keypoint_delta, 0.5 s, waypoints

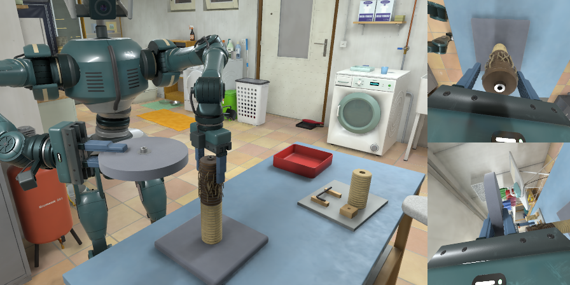R -175 230 533, 99 0 -15, 0 100 0, 18. L -13 358 718, -1 100 1, 60 1 -80, 75. Base. Camera 587, 0 36 93, 100 1 0

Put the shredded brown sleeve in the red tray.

R500500500500516501500481500 L500501500477500530522501469 B500500500
